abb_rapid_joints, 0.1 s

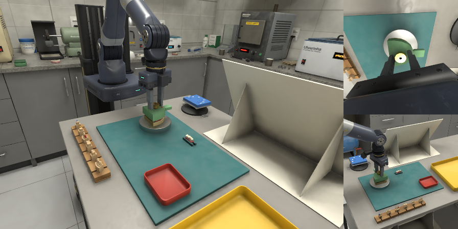R joints 9 42 77 0 61 164, 558 -76 97, 1 0 -100, -13 99 0, 37. Torso joints 500. Camera 1068 -458 375, -66 60 -45, 65 75 5
MoveAbsJ [8.7,41.8,76.5,-0.1,61.3,163.9], vmax, fine, tool0;
g_MoveTo 36.6;
Set_torso [499.9];

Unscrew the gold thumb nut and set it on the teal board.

MoveAbsJ [8.7,41.9,76.3,-0.1,61.5,163.9], vmax, fine, tool0;
g_MoveTo 20.6;
